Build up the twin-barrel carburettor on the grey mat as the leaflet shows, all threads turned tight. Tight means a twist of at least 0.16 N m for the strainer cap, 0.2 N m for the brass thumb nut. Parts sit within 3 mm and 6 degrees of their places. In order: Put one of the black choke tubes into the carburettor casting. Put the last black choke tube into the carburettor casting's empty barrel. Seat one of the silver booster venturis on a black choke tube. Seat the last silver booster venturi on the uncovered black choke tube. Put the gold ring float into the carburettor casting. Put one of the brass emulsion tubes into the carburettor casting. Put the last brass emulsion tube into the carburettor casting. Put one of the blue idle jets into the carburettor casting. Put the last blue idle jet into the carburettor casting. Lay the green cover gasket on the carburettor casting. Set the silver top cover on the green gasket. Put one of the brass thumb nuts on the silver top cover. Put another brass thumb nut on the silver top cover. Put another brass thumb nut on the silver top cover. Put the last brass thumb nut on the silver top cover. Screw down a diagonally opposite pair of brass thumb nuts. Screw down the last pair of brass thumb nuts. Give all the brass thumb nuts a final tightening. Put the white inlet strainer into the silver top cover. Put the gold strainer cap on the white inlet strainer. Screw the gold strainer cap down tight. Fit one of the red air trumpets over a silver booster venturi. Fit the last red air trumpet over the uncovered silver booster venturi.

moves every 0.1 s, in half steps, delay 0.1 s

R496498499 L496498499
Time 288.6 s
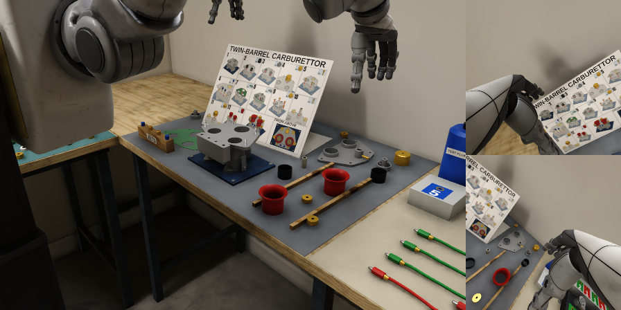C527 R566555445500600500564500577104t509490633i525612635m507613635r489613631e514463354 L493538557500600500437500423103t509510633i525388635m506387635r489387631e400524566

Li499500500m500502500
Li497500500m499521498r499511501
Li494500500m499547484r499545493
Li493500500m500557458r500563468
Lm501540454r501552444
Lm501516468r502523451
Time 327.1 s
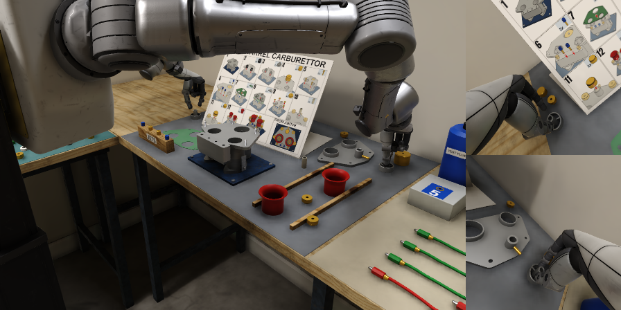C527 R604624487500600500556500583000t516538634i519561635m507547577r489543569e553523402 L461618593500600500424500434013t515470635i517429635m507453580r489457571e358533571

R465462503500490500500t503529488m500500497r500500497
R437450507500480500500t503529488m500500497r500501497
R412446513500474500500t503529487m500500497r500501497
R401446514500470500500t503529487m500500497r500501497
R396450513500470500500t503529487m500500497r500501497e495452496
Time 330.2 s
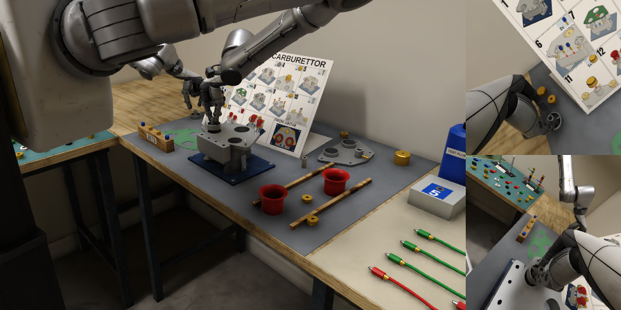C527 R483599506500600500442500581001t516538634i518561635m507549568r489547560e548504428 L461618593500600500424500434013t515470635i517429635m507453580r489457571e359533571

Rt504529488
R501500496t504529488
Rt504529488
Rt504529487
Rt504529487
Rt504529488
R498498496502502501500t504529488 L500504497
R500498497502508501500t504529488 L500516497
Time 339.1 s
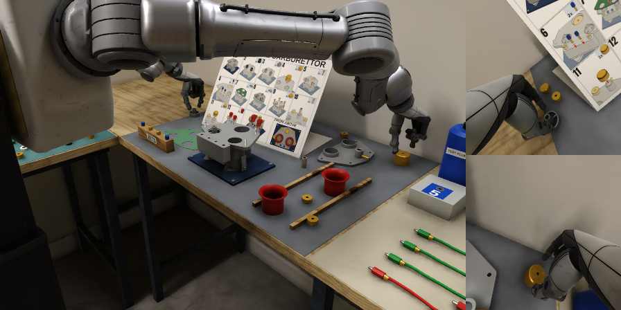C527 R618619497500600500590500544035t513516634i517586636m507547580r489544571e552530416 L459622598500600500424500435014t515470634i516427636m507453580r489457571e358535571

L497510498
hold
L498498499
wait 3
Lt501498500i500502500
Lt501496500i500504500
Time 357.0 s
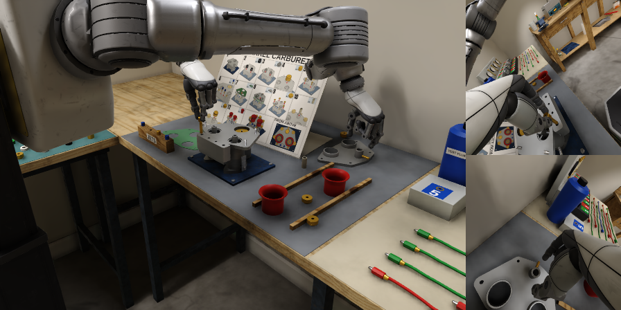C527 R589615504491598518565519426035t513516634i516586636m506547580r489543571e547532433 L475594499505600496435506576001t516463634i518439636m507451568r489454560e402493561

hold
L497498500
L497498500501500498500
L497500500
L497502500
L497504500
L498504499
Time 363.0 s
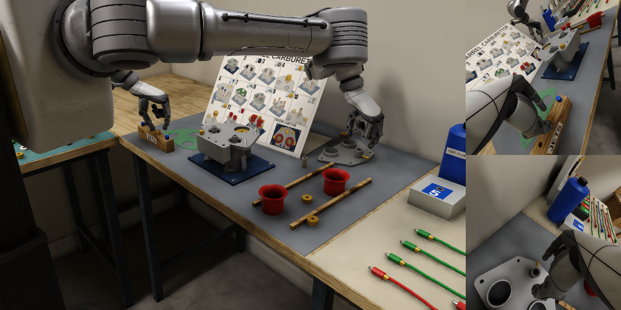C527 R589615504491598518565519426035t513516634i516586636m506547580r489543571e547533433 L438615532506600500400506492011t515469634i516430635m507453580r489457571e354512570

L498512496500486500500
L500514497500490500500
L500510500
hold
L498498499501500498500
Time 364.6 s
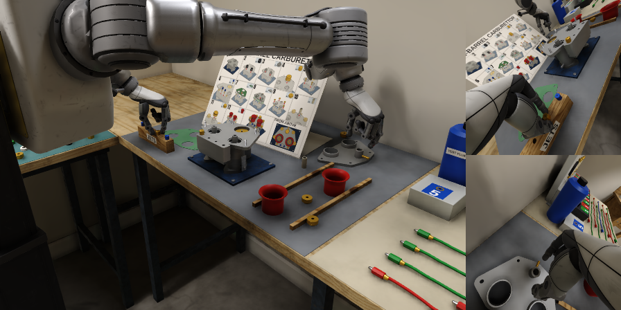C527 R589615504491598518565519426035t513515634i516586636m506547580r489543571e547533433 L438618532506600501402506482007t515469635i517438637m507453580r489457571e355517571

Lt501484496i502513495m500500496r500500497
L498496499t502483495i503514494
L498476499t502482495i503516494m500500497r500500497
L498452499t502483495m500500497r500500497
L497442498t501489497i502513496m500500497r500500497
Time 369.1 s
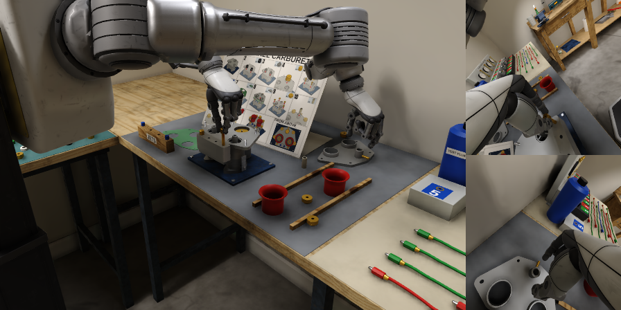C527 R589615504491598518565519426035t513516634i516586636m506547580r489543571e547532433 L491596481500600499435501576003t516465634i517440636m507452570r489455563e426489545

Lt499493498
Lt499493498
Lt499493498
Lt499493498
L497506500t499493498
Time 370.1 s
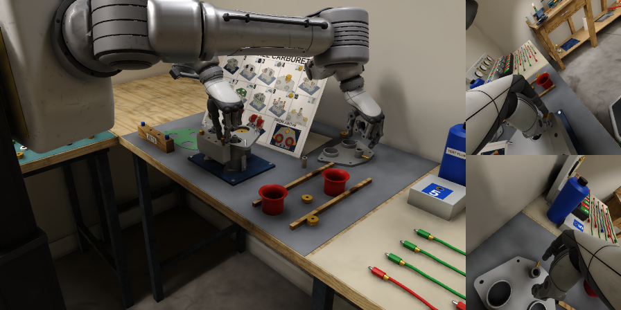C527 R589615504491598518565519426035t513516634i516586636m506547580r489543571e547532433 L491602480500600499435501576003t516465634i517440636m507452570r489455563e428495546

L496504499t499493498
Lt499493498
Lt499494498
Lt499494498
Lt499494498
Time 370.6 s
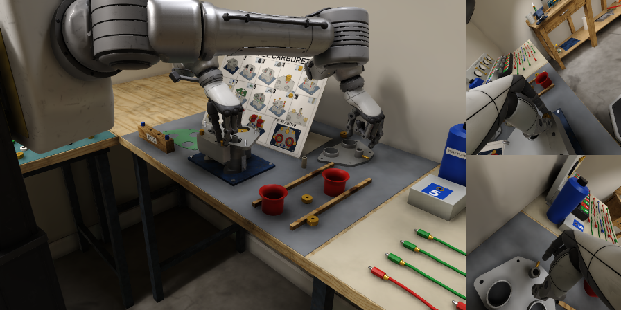C527 R589615503491598518565519426035t513516634i516586636m506547580r489543571e547532433 L491604480500600499435501576003t516465634i517440636m507452570r489455563e428498546

Lt500497499i501504499
L497498500501502498500t500500501i500499500
Lt500501500
hold
Lt500501500i500499500
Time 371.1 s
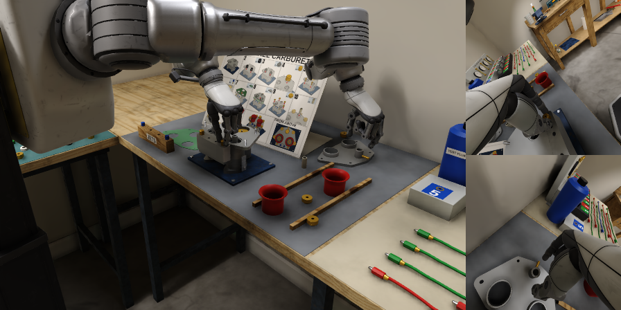C527 R589615504491598518565519426035t513516634i516586636m506547580r489543571e547532433 L491604480501600499435501576005t516466635i517438636m507452570r489455563e428497546

Lt500501500
Lt499504500i499494500
Li499492500m500500502r500501504
L496488499m500503505r500501506
L494468501500498500500t500499500m500502505r500501506
L482460514498496499500m500500503r500501504
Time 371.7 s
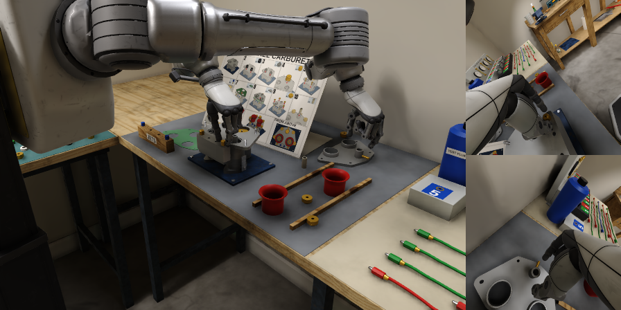C527 R589615504491598518565519426035t513516634i516586636m506547580r489543571e547532433 L491604480501600499435501576012t515470634i517431636m507453573r489456566e428497546

L460466535498492499500m500500502
L440478552498490499500i500500499m500500502r500500502
L428488563498490499500m500500502
L424498568498490499500m500500502
L426504566498490499500m500500502
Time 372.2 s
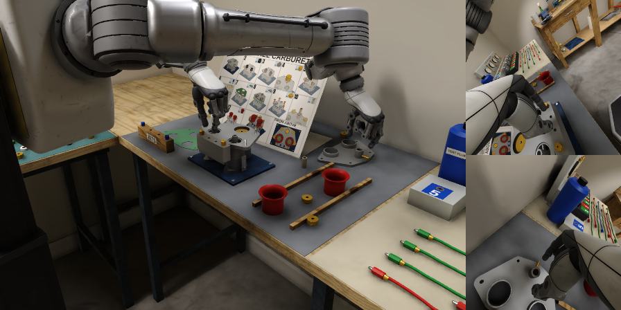C527 R589615504491598518565519426035t513516634i516586636m506547580r489543571e547532433 L480596491502600498430503571010t515469634i517430635m507454577r489457571e412491555

L427508565500490500500m500500502
L427512565499490502500
L427518565497490500500m500499501
L425524564498490499500
L429532562500488500500
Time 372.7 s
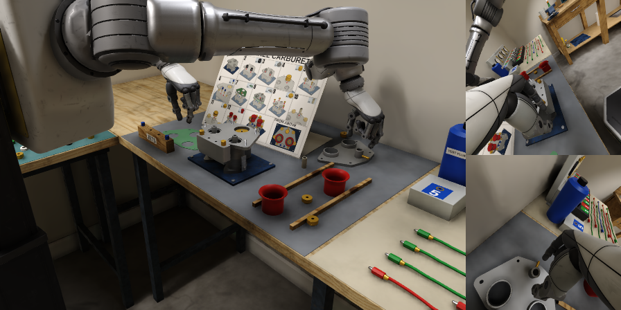C527 R589615503491598518565519426035t513516634i516586636m506547580r489543571e547532433 L460599509504600497423505564011t515469634i517430635m507454579r489456571e385495566

L436544557500488500500
L453550542500492500500
L472550524500494500500
L488538509500496500500
L497518500
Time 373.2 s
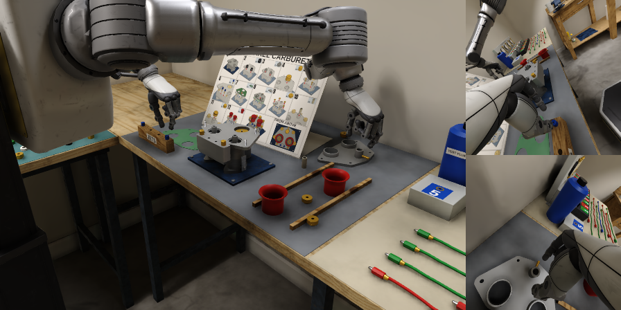C527 R589615504492598518565519426035t513516634i516586636m506547580r489543571e547532433 L446611522505600496418506557011t515469634i517430635m507453580r489456571e365507571

hold
hold
hold
hold
hold
L501498498
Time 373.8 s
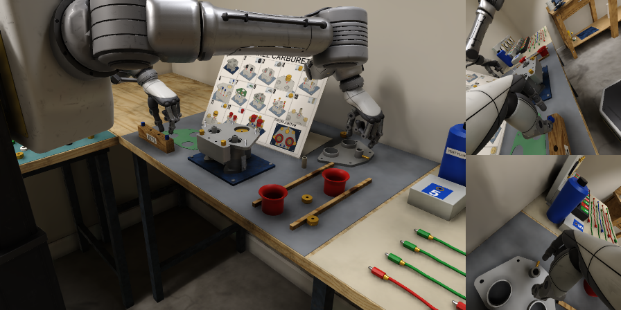C527 R589615504491598518565519426035t513516634i516586636m506547580r489543571e547532433 L445613522505600497418506556011t515469634i517430635m507453580r489456571e365509571

hold
hold
hold
L498512499
L497522498
L497524498
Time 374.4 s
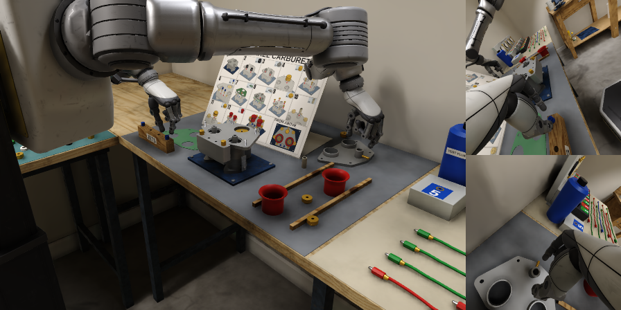C527 R589615504491598518565519426035t513515634i516586636m506547580r489543571e547532433 L446614522505600497418506556011t515469634i517430635m507453580r489456571e365510571

L498518499
L498510499
hold
hold
hold
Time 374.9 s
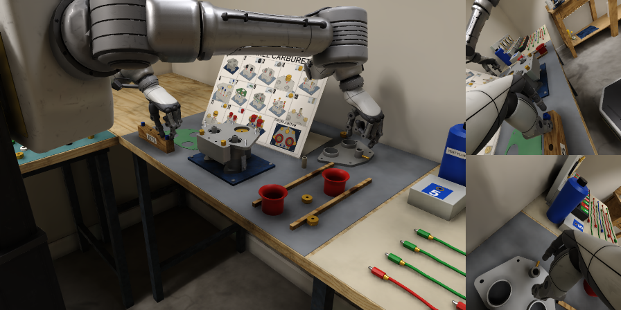C527 R589615504491598518565519426035t513516634i516586636m506547580r489543571e547532433 L446618522505600497418506556011t515469634i517430635m507453580r489456571e365514572

Lt501497500i500502500
Lt501495500i500504500
hold
Lt501494500i500504500
Lt501494499i500504500
Lt501493499i500504500
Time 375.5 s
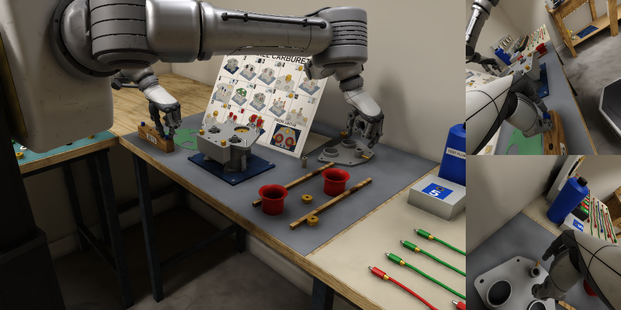C527 R589615504491598518565519426035t513516634i516586636m506547580r489543571e547533433 L445618522505600497418505556008t516467635i517433635m507453580r489456571e365514571

Lt501493499i500504500
Li501504500
Lt500496499i500503499
Lt501491497i502508497m500500498r500500498
Lt501486495i502513495m500500496r500500497
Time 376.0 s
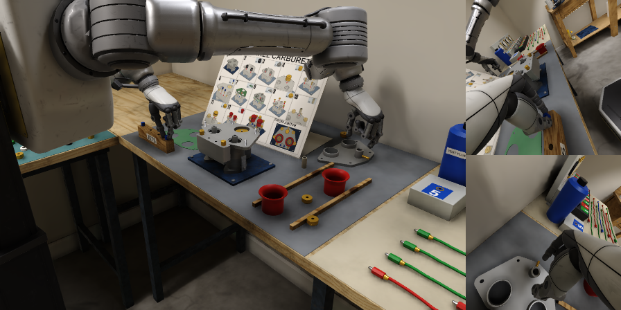C527 R589615504491598518565519426035t513516634i516586636m506547580r489543571e547533433 L445618522505600497418506556002t516463635i517437636m507453580r489456571e365514571

Lt501485495r500500497
L500490497t501485495i502513495m500500497r500500497
L500468497t501485495m500500497r500500497
L500448497498498499500t501486495m500500497r500500497
L501436496500494500500t501486495m500500497r500500497
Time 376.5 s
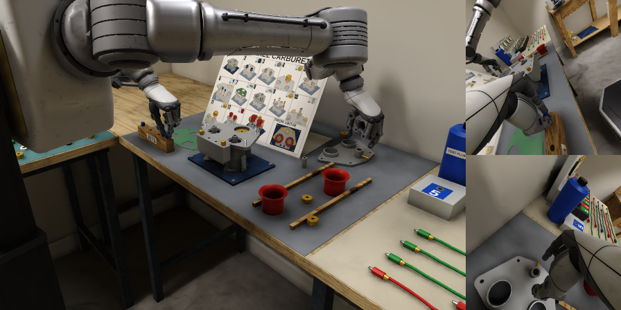C527 R589615504491598518565519426035t513516634i516586636m506547580r489543571e547533433 L446615522505600497418506556000t516462634i517439635m507453575r489456567e365511571

L512434484500488500500t501486496m500500497r500499497
L532430469500482500500t501486496m500500497r500499497e534444489
L551436454500478500500t501486496m500500497r500499497e563448488
L565446442500476500500t501486495m500499497r500499498e582460485
L569458434500476500500t501486495e595474482
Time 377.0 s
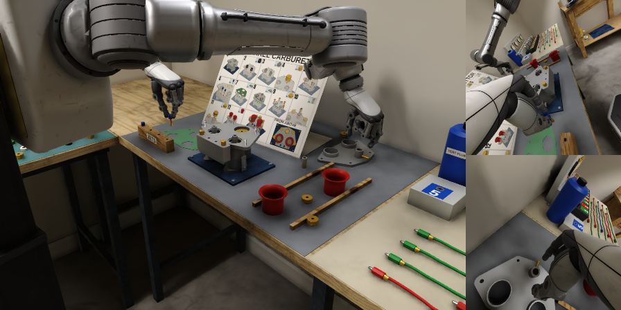C527 R589615504492598518565519426035t513516634i516586636m506547580r489543571e547532433 L452598516506600497411506545000t516462634i517439635m507452570r489455562e371496569

L571468431501476498500t501486495r500498499e603484478
L574478431501476498500t501486495e610492472
L574486431501474498500t501486496e614500464
L574494431501474498500t501486496e613508459
L573506432500476497500t501486496e610518453
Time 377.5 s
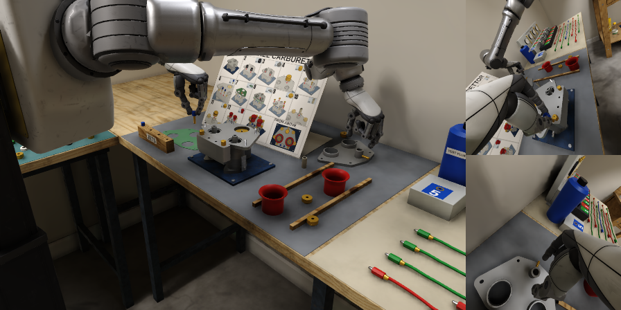C527 R589615504491598518565519426035t513516634i516586636m506547580r489543571e547533433 L472590499505600499403505523001t516462634i517439635m507451568r489453560e399491561

L557518446500480497500t501486495
L534528466500486497500t501486495
L514528485500492497500t501486495
L502520497t501486495
Lt501486496
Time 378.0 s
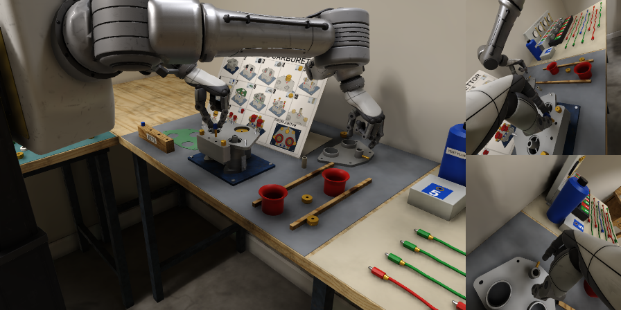C527 R589615503491598518565519426035t513516634i516586636m506547580r489543571e547533433 L486596487506600499400506507001t516462634i517439635m507451568r489453560e420497553

L497502498t501486496
Lt501486496
Lt502486495
Lt502486495
Lt502486495
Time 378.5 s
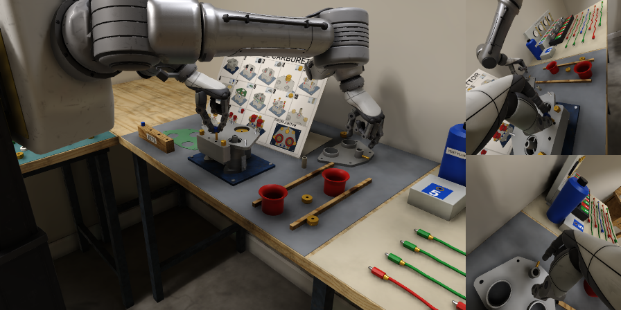C527 R589615503491598518565519426035t513516634i516586636m506547580r489543571e547533433 L486597486507600499400507507001t516462634i517439635m507451568r489453560e420499553

L496498502
L494498501
L494498501
hold
hold
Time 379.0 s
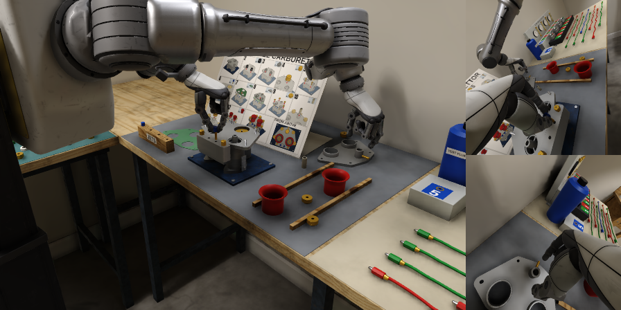C527 R589615504491598518565519426035t513516634i516586636m506547580r489543571e547533433 L485597487507600499400507507001t516462634i517439635m507451568r489453560e420499553

hold
L497500500502500501500
L497502500
L496504499
L496508499
L497508500
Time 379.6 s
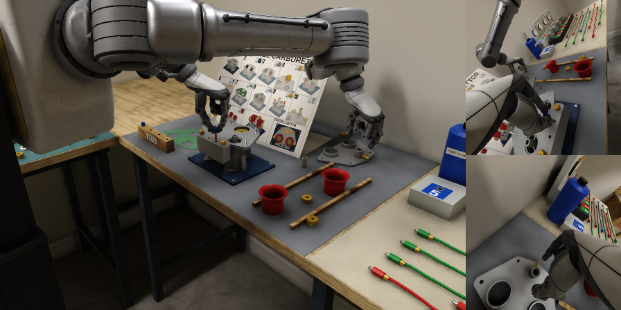C527 R589615503491598518565519426035t513516634i516586636m506547580r489543571e547533433 L485598487506600500400506507001t516462634i517439635m507451568r489453560e420500553

L498506499
hold
hold
hold
L497508500
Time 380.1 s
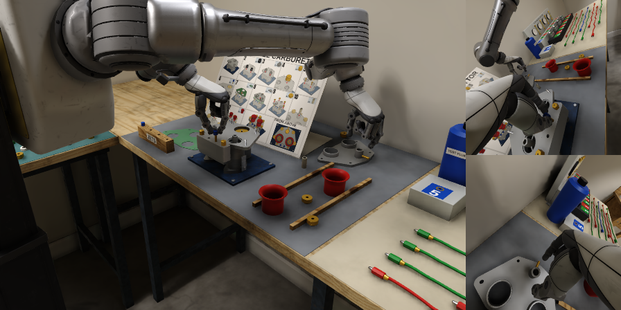C527 R589615504491598518565519426035t513516634i516586636m506547580r489543571e547533433 L485599487506600500400506507001t516462634i517439635m507451568r489453560e420501553

L497516500
L497518500e506516499
L497516500
L496512499
L496506499
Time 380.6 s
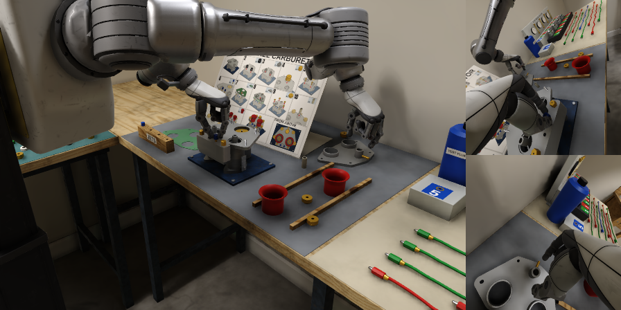C527 R589615504491598518565519426035t513515634i516586636m506547580r489543571e547532433 L485603487506600500400506507001t516462634i517439635m507451568r489453560e422505553

hold
hold
Lt501489497i501510497
Lt500496499i500503499
Lt500501500i501500500
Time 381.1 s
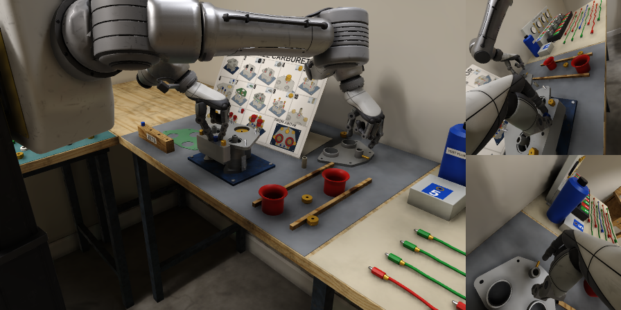C527 R589615504491598518565519426035t513516634i516586636m506547580r489543571e547533433 L485604487506600500400506507001t517462634i517438635m507451568r489453560e422506553

Li500499500
Lt500501500
Li500499500
Lt500503500i500497500
L497496500500502500500t499505500i499495500m500501503r500501503
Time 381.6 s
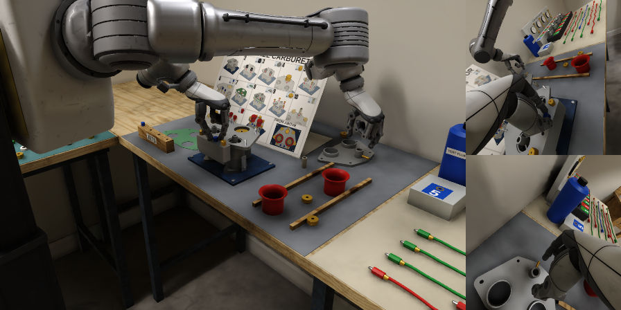C527 R589615504491598518565519426035t513515634i516586636m506547580r489543571e547533433 L485604487506600500400506507004t516464634i517436636m507451568r489453560e422506553

L496480502t499504500m500502505r500503506
L488462509500502500500i499497500m499501508r500503507
L468462528500506500500m499500505r500502507
L445472551500512500500m500500503e422466538
L428484566500516500500m500500502r500500503
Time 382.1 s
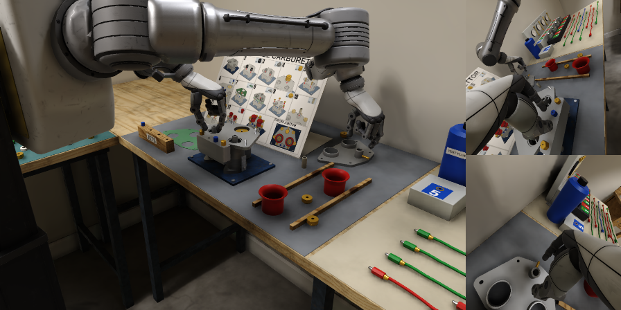C527 R589615503491598518565519426035t513516634i516586636m506547580r489543571e547533433 L481598491506600500401506511010t515468634i516430636m507453576r489457569e416500556

L424494572500516500500m500500502
L424502572499516502500m500500502
L425506571499516502500m500500502e385494530
L425510571500518500500m500500502e387496521
L424512572500518500500m500499502
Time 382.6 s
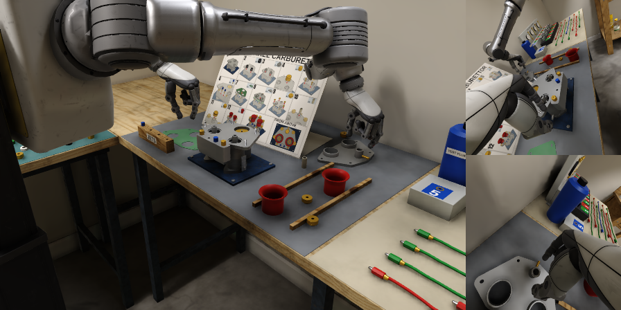C527 R589615504491598518565519426035t513516634i516586636m506547580r489543571e547532433 L461597511506600499404506526010t515468634i516430636m507454578r489456571e386497567

L425516574500516503500
L425518574500516503500
L426520572499518502500
L428522570499516502500
L428526570499516502500
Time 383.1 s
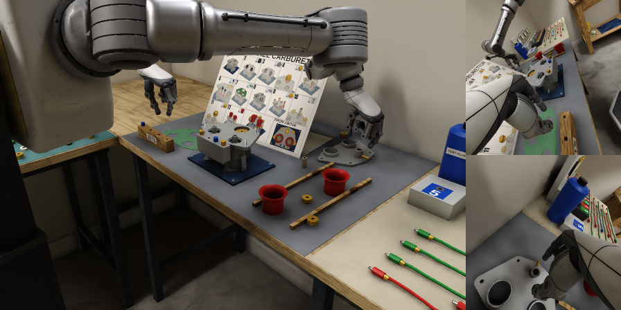C527 R589615504491598518565519426035t513516634i516586636m506547580r489543571e547533433 L441602530506600498409507541011t515468634i516430636m507453580r489456571e356499568

L429528569500516500500
L430530567502516501500
L437532562500516503500
L454530546499512502500
L472526526500506500500
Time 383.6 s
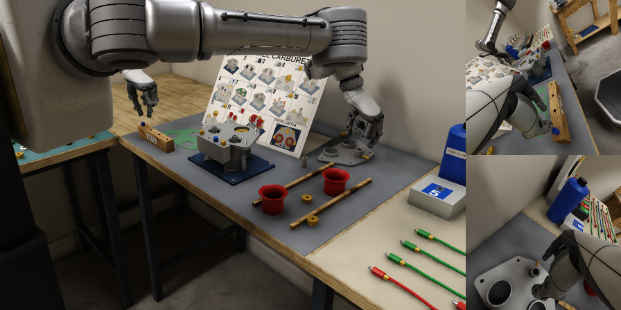C527 R589615504492598518565519426035t513516634i516586636m506547580r489543571e547533433 L423610548505600496416506554011t515469634i516430636m507453580r489456571e338503566

L489516511502502501500
hold
hold
hold
hold
